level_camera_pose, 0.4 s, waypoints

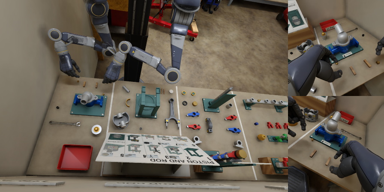R -305 815 549, 36 93 2, 6 0 -100, 13, tips 15 27 125, 15 67 126, 6 43 74, -10 41 66, -21 39 60. L -139 797 511, -45 89 5, 11 0 99, 14, tips 15 -27 124, 15 -68 126, 7 -43 74, -10 -40 66, -21 -39 60. Base. Camera 1765, 12 88 45, 99 -13 0
R424704387536593502506500400013t500500500i500500500m500500500r500500500l500500500 L465699378455589505511500599014t500500500i500500500m500500500r500500500l500500500 B500500500

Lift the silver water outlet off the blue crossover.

R423704387536593502506500400014 L465699378455589505511500599018t500504501i500495501m499500504
